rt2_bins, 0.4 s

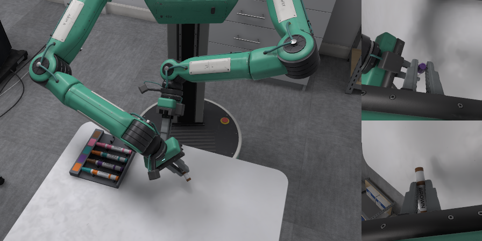R 600 -40 78, -2 57 -82, 20 -80 -56, 13. L 514 -93 127, 72 -16 -67, -63 25 -74, 14. Base. Camera 1247 -63 1026, -67 2 -74, 2 100 0

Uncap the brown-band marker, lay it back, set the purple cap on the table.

0 127 128 128 128 128 128 254 126 127 130 128 128 128 255 128 128 128
